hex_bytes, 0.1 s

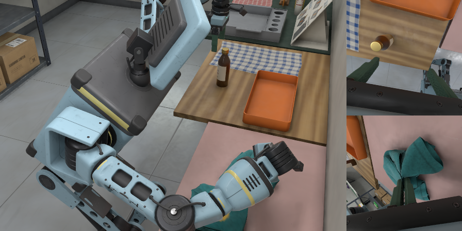R 257 828 843, -10 76 64, 9 64 -76, 4. L 181 657 1369, 0 100 0, -35 0 -94, 110. Base. Camera 1703, 0 60 80, 100 0 0

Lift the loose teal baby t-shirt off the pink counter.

8007997A17AD850871FAD800800800800800800000800800800
